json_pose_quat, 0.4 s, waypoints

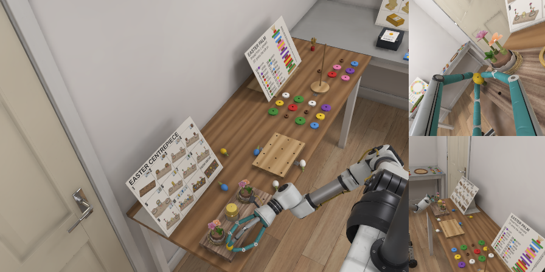R 460 -93 59, 37 89 -27, 12 -33 -94, 23, tips 0 -17 199, 16 9 199, -16 10 199. Base. Camera 21 509 1388, 45 -55 -70, -83 -55 -10
{"arm": {"position": [0.460, -0.093, 0.059], "rotation": [0.576, -0.793, 0.059, -0.189], "gripper": 0.023, "thumb": [0.000, -0.017, 0.199], "index": [0.016, 0.009, 0.199], "middle": [-0.016, 0.010, 0.199]}, "base": [0.000, 0.000, 0.000]}

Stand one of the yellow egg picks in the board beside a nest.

{"arm": {"position": [0.461, -0.093, 0.058], "rotation": [0.575, -0.794, 0.059, -0.189], "gripper": 0.025, "thumb": [0.000, -0.018, 0.199], "index": [0.016, 0.010, 0.199], "middle": [-0.016, 0.011, 0.200]}}
